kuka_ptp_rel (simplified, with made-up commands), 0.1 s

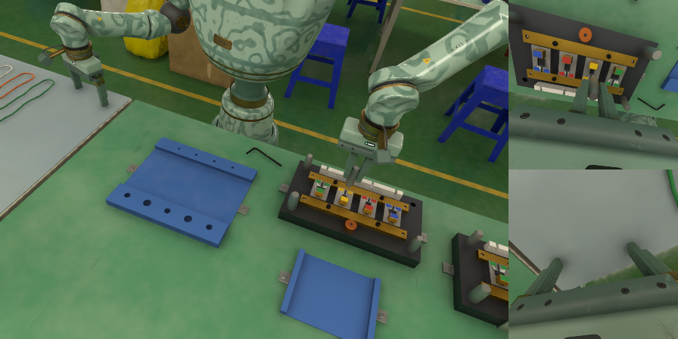R joints 6 -2 15 102 130 130 118, 359 -310 13, 0 0 -100, 0 -100 0, 110. L joints 28 99 -67 126 86 -60 68, 234 446 125, 0 0 -100, 27 -96 0, 17. Torso joints 433. Base. Camera 794 529 644, -59 -35 -73, -60 80 11

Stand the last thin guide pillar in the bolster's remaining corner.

L: PTP_REL {A1 -0.77, A2 2.91, A3 -2.39, A4 -1.35, A5 0.75, A6 5.07, A7 -5.70}
L: GRIP(0.0)
